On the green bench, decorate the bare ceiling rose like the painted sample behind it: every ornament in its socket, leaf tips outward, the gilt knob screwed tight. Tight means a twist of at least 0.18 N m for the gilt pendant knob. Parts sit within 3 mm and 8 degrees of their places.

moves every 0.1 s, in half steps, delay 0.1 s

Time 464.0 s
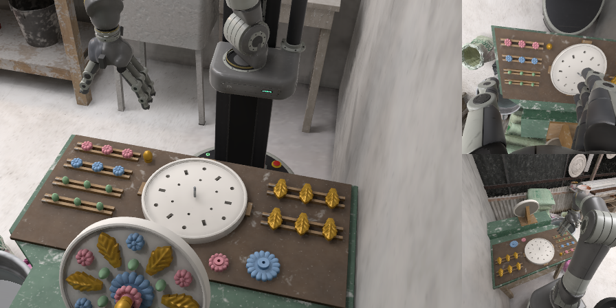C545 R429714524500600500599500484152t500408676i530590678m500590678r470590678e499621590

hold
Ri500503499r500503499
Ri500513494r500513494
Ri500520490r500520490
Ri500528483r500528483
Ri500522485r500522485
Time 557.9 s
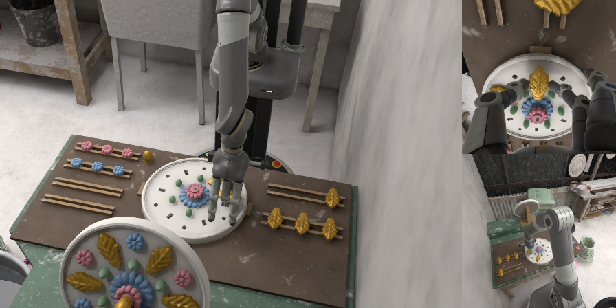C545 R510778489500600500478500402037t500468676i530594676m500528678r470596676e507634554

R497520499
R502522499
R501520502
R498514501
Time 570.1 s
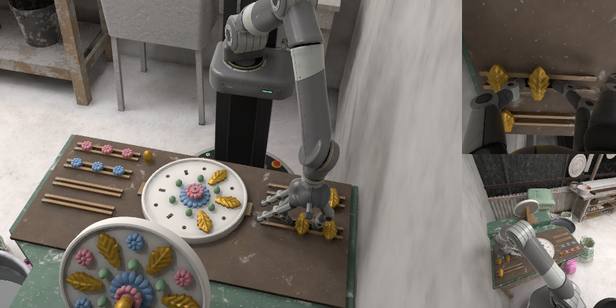C545 R563786471500600500402500521054t500460676i530625657m500537678r470622659e545648540

R499500498t500512500m500488500
Rt500512500m500488500
Rt500501499m500497499
Rt500504498i500498502m500491497r500496504
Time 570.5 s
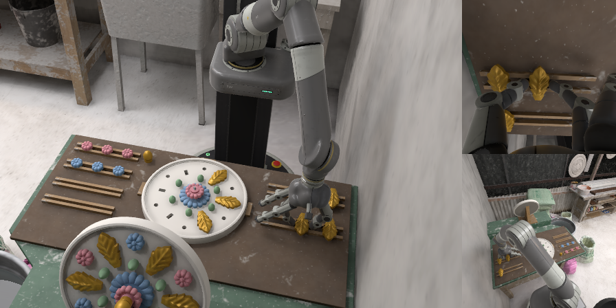C545 R563786471500600500402500521038t500468677i530625657m500530679r470624657e545648540

Rt500508497i500493506m500485495r500493506
Rt500509497i500491508m500485495r500493506
Rt500511497i500491507m500484495r500492506
Ri500491506r500492506
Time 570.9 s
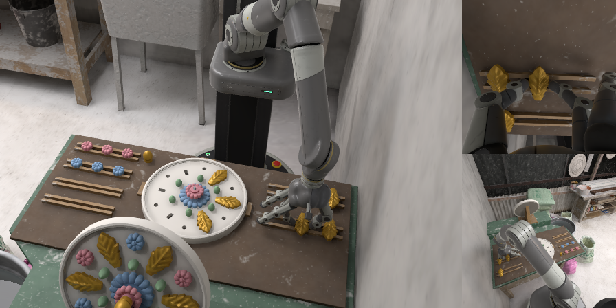C545 R563786471500600500402500521037t500468676i530613666m500528678r470616664e545648540

R500498500i500493505r500492506
R500484500r500492505
R498466501i500501499r500492505
R489440501r500492505
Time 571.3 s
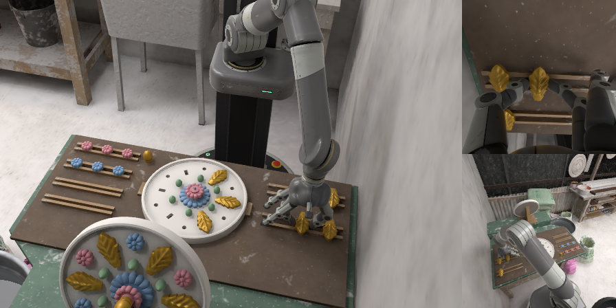C545 R563782471500600500402500521037t500468676i530606672m500528678r470607670e545646542

R476424502502504499500r500492504
R442444502502510499500
R409474504500514500500
R385494506500518500500i500505497r500495502
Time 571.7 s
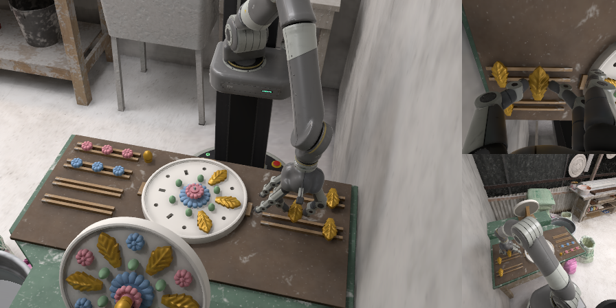C545 R548770471500600499404500529037t500468676i530603674m500528678r470599674e538639548

R369498505502520499500
R364500505503520501500
R362500506501522502500
R365500507500522500500
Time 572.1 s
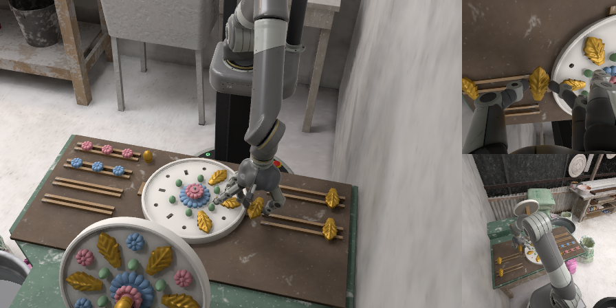C545 R521770473500600500410500543037t500468676i530607671m500528678r470595676e527637548

R365500507500522500500e443500495
R364500505501522502500
R364500505501520502500
R369500505500520500500
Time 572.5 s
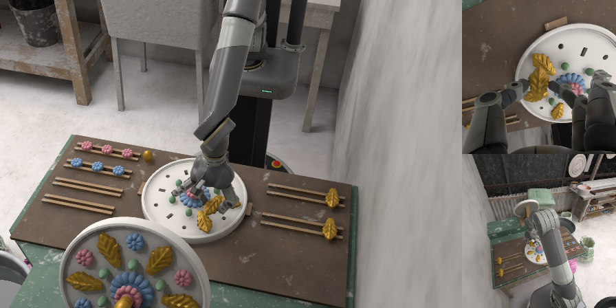C545 R490770474500600500418500557037t500468676i530608671m500528678r470595676e515638546

R376502506498520501500
R403514505499516503500
R434526504501510502500
R466530500500506500500
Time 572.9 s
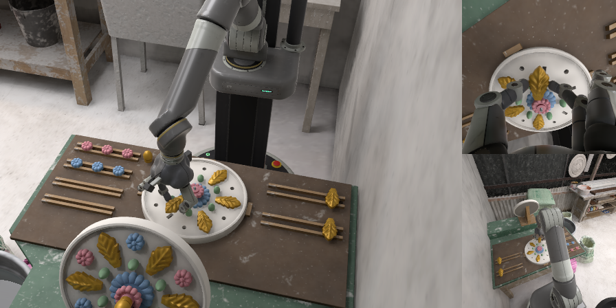C545 R467775476500600501426500567037t500468676i530608671m500528678r470595676e506643543

R488526499498502501500
R500514500
hold
R500500500
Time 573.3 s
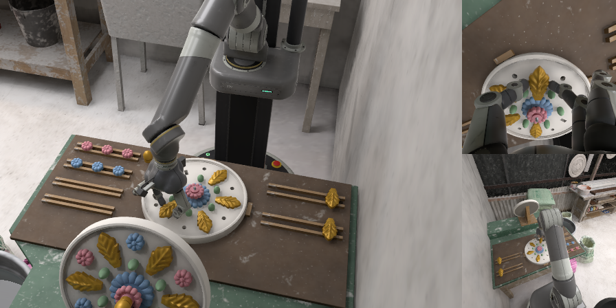C545 R467777476500600500426500567037t500468676i530608671m500528678r470595676e505645541

hold
R500502500
R500508500
R500514500
R498520501
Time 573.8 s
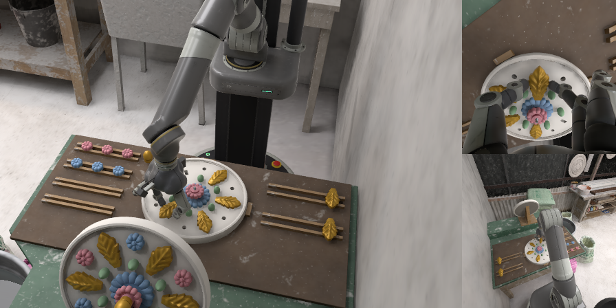C545 R467779476500600500426500567037t500468676i530608671m500528678r470595676e505645540

R498522501
R500518500
R500514500
hold
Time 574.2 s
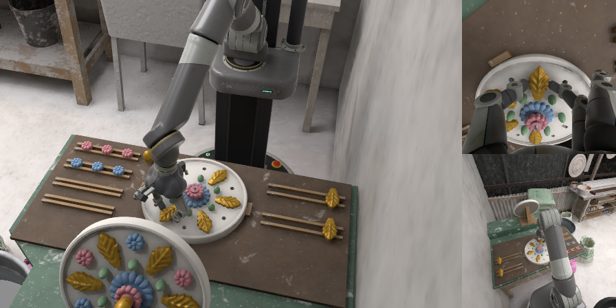C545 R467783476500600500426500567037t500468676i530608671m500528678r470595676e504648538

hold
hold
Rt500505499m500492498
R500502500500498500500t500499500m500499500
Rt500498500m500501500
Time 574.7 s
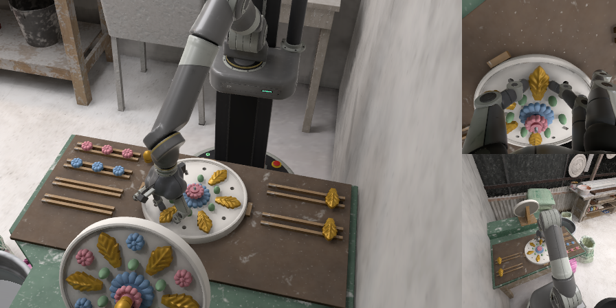C545 R467783476500600500426500567038t500468676i530608671m500529678r470595676e504647538

Rt500497500m500503500
Rt500497500m500504500
R500500500t500494500i500505497m500508500r500508496
R500488500t500493500i500511492m500509500r500517491
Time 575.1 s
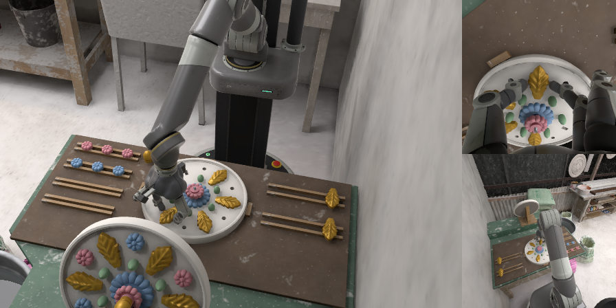C545 R466783476500600500425500567044t500464676i530608670m500532678r470596675e504647539

R502470499t500495500m500508500r500517491
R507448501500498500500t500498500i500506495m500502500r500516489
R518436499i500505495m500499500r500514489
R546454496500494500500i500507494r500511491
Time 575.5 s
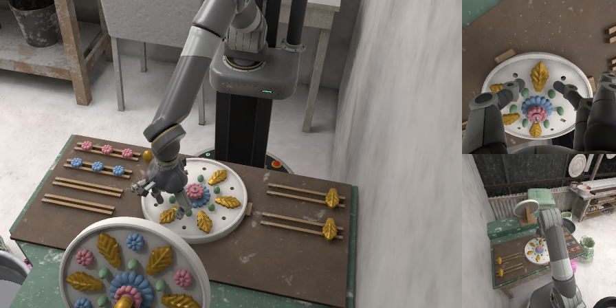C545 R469772475500600499424500566054t500460676i530618663m500538678r470619661e506642543

R577480495502490499500i500508494
R604496494502488499500t500501500r500503497e538486511
R621500492500486500500r500502499e542488511
R627500490500484500500
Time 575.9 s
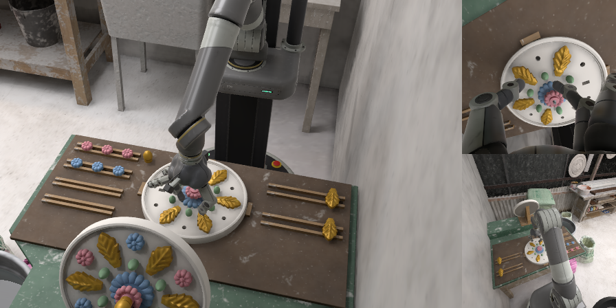C545 R490770474500600500419500559054t500461676i530623658m500538678r470624657e515639546

R629500491500484500500
R628500492500486500500i500502498
R625498491500486500500
R627500490502484499500
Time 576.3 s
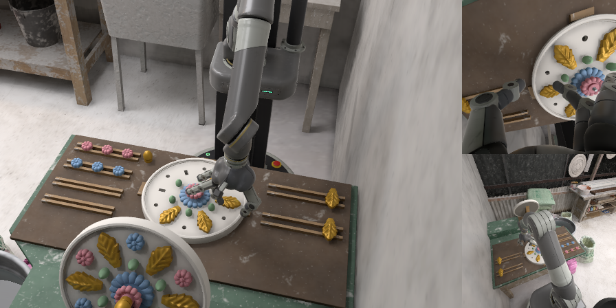C545 R519770472500600500413500549053t500461676i530623659m500538678r470625657e527638547

R627500490502484499500
R629500491500484500500
R628500492499484498500
R628500492499484498500
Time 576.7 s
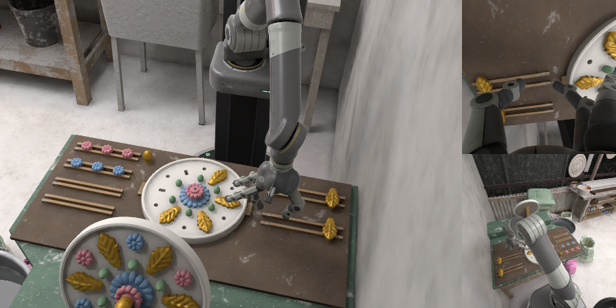C545 R548770470500600500407500538053t500461676i530623659m500538678r470625657e538640547

R625500491500484500500e543518491
R621500492500486500500
R612502492499488498500
R586514494499490498500
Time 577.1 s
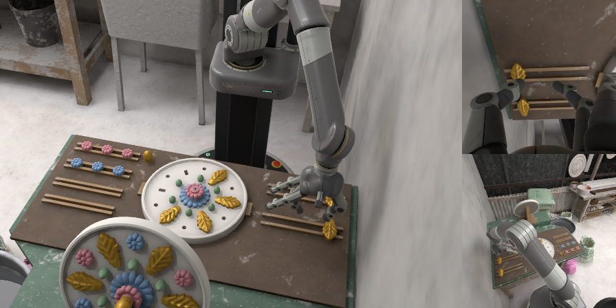C545 R575771467500600500404499527053t500461676i530623659m500538678r470625657e549645544

R557528496499492498500
R528530496
R508524498
R500514500
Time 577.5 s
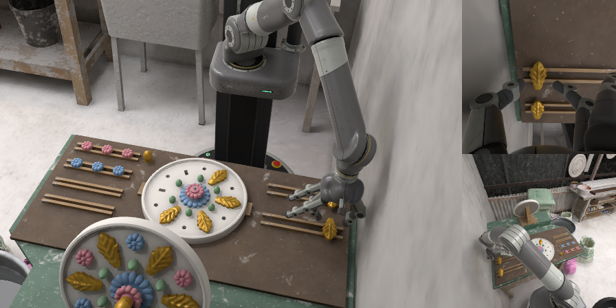C545 R583776467500600500403500524053t500461676i530623659m500538678r470625657e553650541

hold
hold
hold
hold
R500510500500496500500
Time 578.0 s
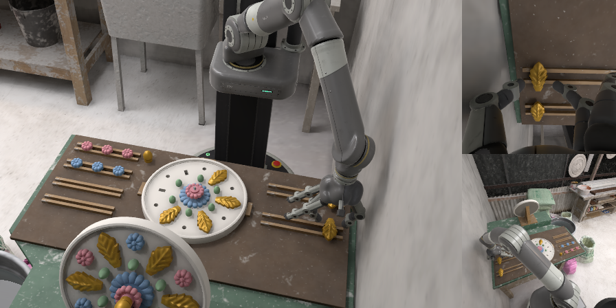C545 R583777467500600500403500524053t500461676i530623659m500538678r470625657e553650541

R500522500500494500500
R500530500
R500532500
R500526500
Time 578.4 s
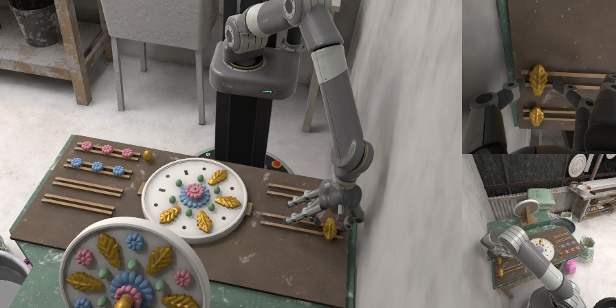C545 R583784467500600500402500521053t500461676i530623659m500538678r470625657e554653539

R500518500
R500510500
hold
hold
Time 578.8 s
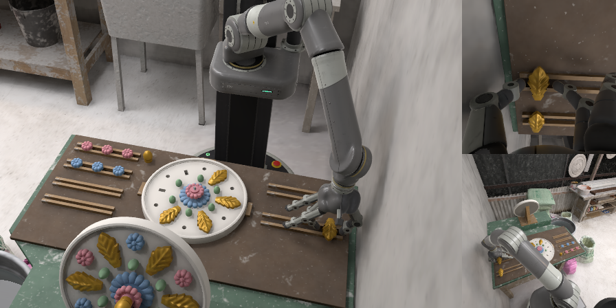C545 R583786467500600500402500521053t500461676i530623659m500538678r470625657e555654538

hold
Rt500508500i500502498m500492500
Rt500512500m500488500
Rt500512500m500488500
hold
Rt500502499i500502498m500495498r500498501
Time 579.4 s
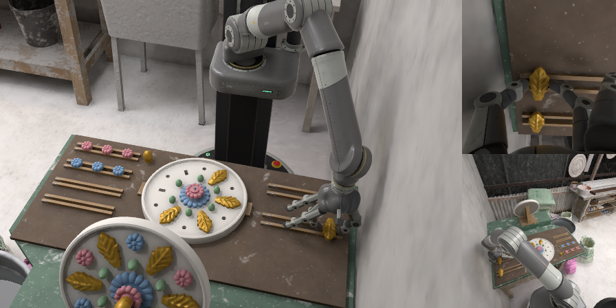C545 R583786467500600500402500521038t500469676i530622660m500530679r470625657e554654538

Rt500505498i500498501m500489496r500495504
Rt500508497i500494505m500485495r500493506
Ri500492506r500492506
Rt500511497i500494505m500484496r500492506
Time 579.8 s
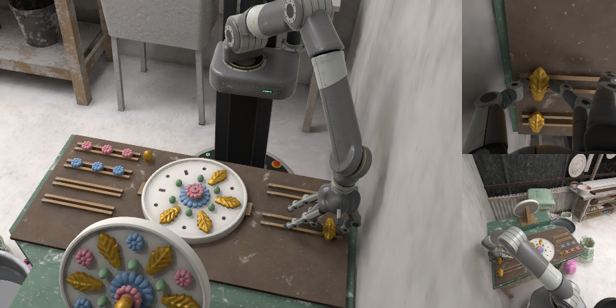C545 R583786467500600500402500521037t500468676i530615665m500529678r470619661e554654538

Ri500496503r500492506
R498492501i500498501r500492505
R500476500r500492505
R494448501i500499501r500492505
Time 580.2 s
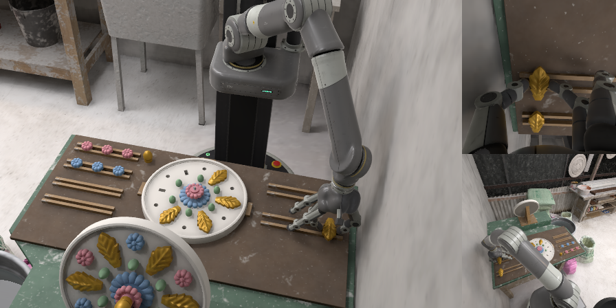C545 R583785467500600500402500521037t500469676i530609670m500529678r470609669e554653539

R486416503500504500500i500496502r500492505
R460412510500514500500r500492505
R426436519501526502500
R396466527503538501500i500496502r500496502
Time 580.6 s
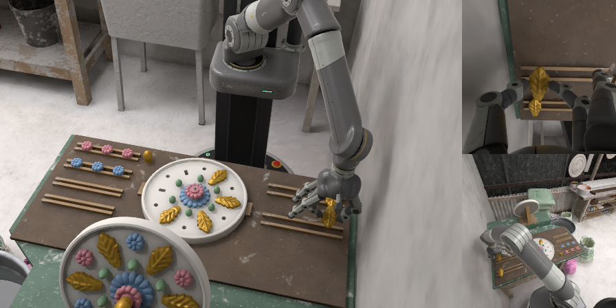C545 R573767469500600499405500532037t500469676i530604672m500529678r470599675e549642547

R378486532502544499500i500495503r500499500
R369496535500548500500
R367500536501548502500i500496502r500499500
R367502536503548501500i500498500r500497501
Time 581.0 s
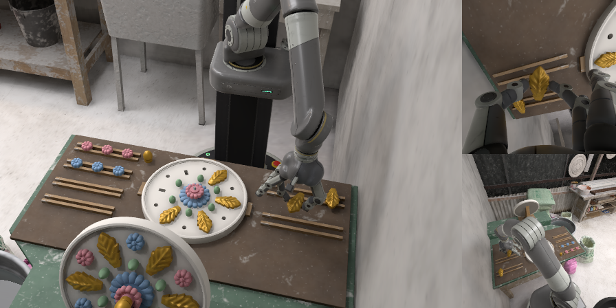C545 R549765476500600499420501560037t500469676i530600675m500529678r470597675e539634554

R369500535503548501500e454482516
R369498535501548502500i500498501
R367500536501548502500i500497501
R369500535501548502500
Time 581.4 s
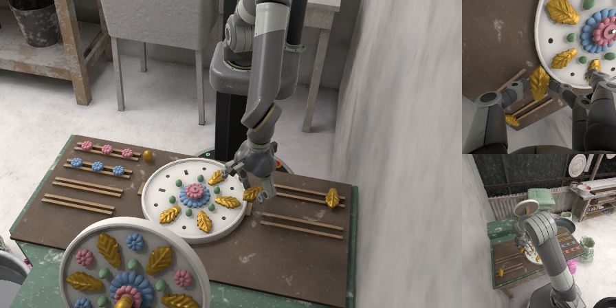C545 R519765484500600500448500585037t500469676i530597675m500529678r470595676e529631558

R369500535500548500500
R369500535500548500500
R369500535501548502500
R370504534501546502500
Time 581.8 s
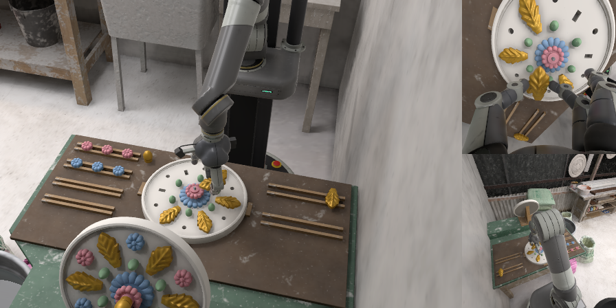C545 R489765492501600500484501599037t500469676i530595676m500529678r470595676e521630558

R373506535501546502500
R391522530501540502500
R418548522500528500500
R450556513500518500500
